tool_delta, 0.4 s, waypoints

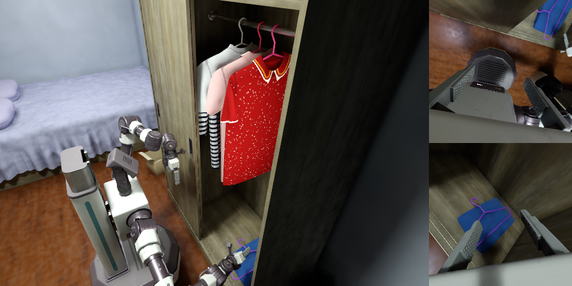R 158 1265 763, 50 51 70, 76 -65 -7, 80. L -227 903 992, 0 100 0, 51 0 -86, 104. Camera 1661, 0 57 82, 100 0 0

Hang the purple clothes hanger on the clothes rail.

R446433512477517470470 L500500500500500500500
